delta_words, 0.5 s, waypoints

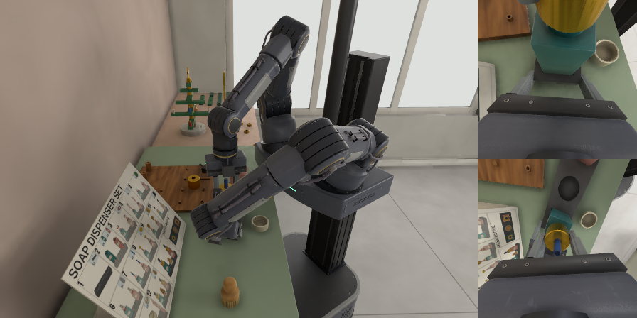R -37 519 703, 0 100 0, 97 0 23, 46. L -45 648 665, 13 76 63, 98 0 -21, 88. Base. Camera 672, 0 50 86, 100 0 0

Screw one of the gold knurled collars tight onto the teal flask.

R near 1 cw 4 open 15 L right 0 tipaway 0 close 7 B500500500
